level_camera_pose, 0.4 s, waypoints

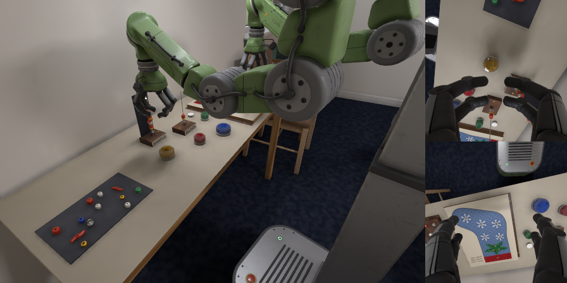R 167 289 947, 0 100 0, -67 0 -74, 126, tips 18 -74 147, 18 74 147, -18 74 147, -18 -74 147. L -192 330 662, 0 100 1, -97 -1 24, 24, tips 18 20 131, 18 -20 131, -18 -20 131, -18 20 131. Base. Camera 495, -1 55 83, 100 2 0
R542572487500600500433500426126t500500500i500500500m500500500r500500500 L452583416500600501403499524024t500500500i500500500m500500500r500500500 B500500500

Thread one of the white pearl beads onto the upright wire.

L430598388500600500400500501024r500499500
